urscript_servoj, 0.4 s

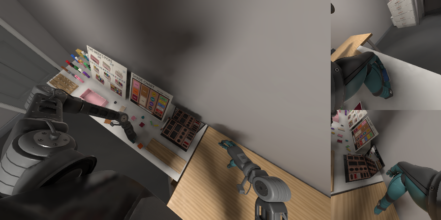R joints -17 43 -1 132 53 -68 -17, 379 -233 264, 0 1 -100, 70 71 1, 96, tips 15 -12 123, 21 106 124, 4 106 125, -13 107 122. L joints 21 68 -89 96 107 -36 -118, 155 313 -1, -1 0 -100, 46 89 0, 23, tips 16 -20 107, 17 -73 107, 6 -44 69, -10 -40 62. Torso joints 719. Base. Head 35 69. Camera 206 32 897, 30 21 -93, 57 -82 0
servoj([-0.2884, 0.7435, -0.0234, 2.2982, 0.9176, -1.1920, -0.3029]) # right
rq_move(0) # right
set_thumb([0.015, -0.012, 0.123]) # right
set_index([0.021, 0.106, 0.124]) # right
set_middle([0.004, 0.106, 0.125]) # right
set_ring([-0.013, 0.107, 0.122]) # right
servoj([0.3675, 1.1916, -1.5495, 1.6834, 1.8630, -0.6311, -2.0649]) # left
rq_move(194) # left
set_thumb([0.016, -0.020, 0.107]) # left
set_index([0.017, -0.073, 0.107]) # left
set_middle([0.006, -0.044, 0.069]) # left
set_ring([-0.010, -0.040, 0.062]) # left
set_torso([0.719])
set_base([0.000, 0.000, 0.0000])
set_head([0.6098, 1.2010])

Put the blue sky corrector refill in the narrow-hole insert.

servoj([-0.2867, 0.7444, -0.0223, 2.2990, 0.9190, -1.1938, -0.3022]) # right
servoj([0.4568, 1.1665, -1.5875, 1.7873, 1.7195, -0.5748, -1.8090]) # left
rq_move(234) # left
set_thumb([0.017, -0.027, 0.105]) # left
set_index([0.018, -0.066, 0.106]) # left
set_middle([0.006, -0.044, 0.064]) # left
set_ring([-0.010, -0.041, 0.057]) # left
set_base([0.000, 0.000, 0.0002])
